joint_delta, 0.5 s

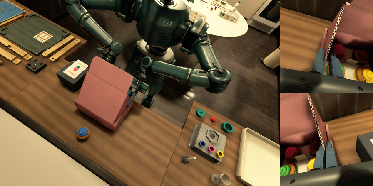R joints 104 31 -121 127 -163 83 117, 515 -103 113, 93 1 -38, 0 -100 -3, 2. L joints 102 32 -111 124 -149 83 107, 513 97 117, 85 3 -53, 4 -100 2, 13. Torso joints 394. Base. Camera 788 222 715, -51 -14 -85, -50 85 16

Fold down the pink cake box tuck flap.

R499499500499498502502501 L515509528542577522480499 B500500500
